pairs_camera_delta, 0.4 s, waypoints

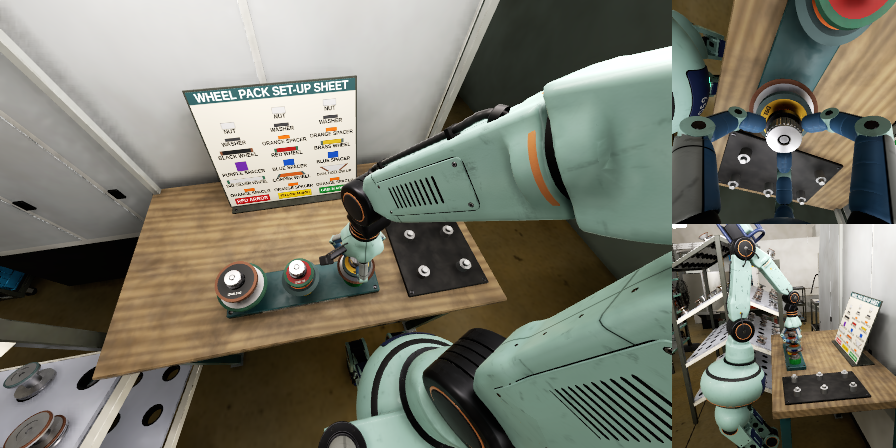R 53 88 559, -1 52 85, -8 -85 52, 43, tips 0 -30 132, 26 15 133, -25 15 132. Base. Head -10 58. Camera 1517, 0 -53 -85

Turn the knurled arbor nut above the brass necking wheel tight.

position x=+0 y=+0 z=+0 rotation rx=+0.3 ry=-26.3 rz=-43.2 grip=-1 thumb thumb_x=+0 thumb_y=+0 thumb_z=+0 index index_x=-1 index_y=-1 index_z=+0 middle middle_x=+0 middle_y=+0 middle_z=+0 | base forward=+0 left=+0 turn_left=+0.0 | head pan=-0.2 tilt=-0.1
